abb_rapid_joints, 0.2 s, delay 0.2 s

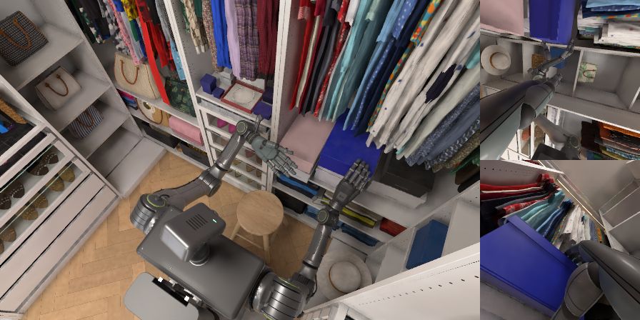R joints 14 9 100 51 17 -45, 742 -312 957, 99 -11 -3, 3 -4 100, 114, tips 18 -23 141, 25 134 142, 5 135 143, -15 136 138, -34 132 116. L joints 42 6 90 110 -97 87, 541 -3 1091, -70 -52 49, -21 80 56, 36, tips 66 -123 88, 32 -171 115, 5 -182 121, -21 -172 116, -47 -144 104. Torso joints 637. Camera -23 -242 2107, 42 31 -86, 52 -85 -5
T_ROB_R: MoveAbsJ [13.7,9.1,100.3,51.4,17.0,-45.5], vmax, fine, tool0;
T_ROB_R: g_MoveTo 114.2;
T_ROB_R: Set_thumb [18.1,-23.4,140.6];
T_ROB_R: Set_index [25.1,134.5,142.3];
T_ROB_R: Set_middle [4.8,134.9,143.0];
T_ROB_R: Set_ring [-14.9,135.9,138.2];
T_ROB_R: Set_little [-33.7,132.5,115.8];
T_ROB_L: MoveAbsJ [41.7,5.7,89.7,110.4,-96.5,87.4], vmax, fine, tool0;
T_ROB_L: g_MoveTo 35.5;
T_ROB_L: Set_thumb [66.5,-123.4,88.3];
T_ROB_L: Set_index [31.8,-171.0,114.8];
T_ROB_L: Set_middle [5.3,-182.4,121.4];
T_ROB_L: Set_ring [-21.0,-172.2,115.6];
T_ROB_L: Set_little [-47.1,-144.2,104.2];
Set_torso [636.6];

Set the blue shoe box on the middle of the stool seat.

T_ROB_R: MoveAbsJ [14.1,8.4,100.1,52.7,17.4,-50.1], vmax, fine, tool0;
T_ROB_R: g_MoveTo 113.8;
T_ROB_R: Set_thumb [18.1,-23.5,140.6];
T_ROB_R: Set_index [25.1,133.5,142.8];
T_ROB_R: Set_middle [4.7,133.8,143.6];
T_ROB_R: Set_ring [-14.9,135.8,138.2];
T_ROB_R: Set_little [-33.7,131.4,116.4];
T_ROB_L: g_MoveTo 36.0;
T_ROB_L: Set_index [31.6,-171.3,114.8];
T_ROB_L: Set_middle [5.4,-182.1,121.7];
T_ROB_L: Set_ring [-21.0,-172.3,115.6];
T_ROB_L: Set_little [-47.7,-146.4,101.2];
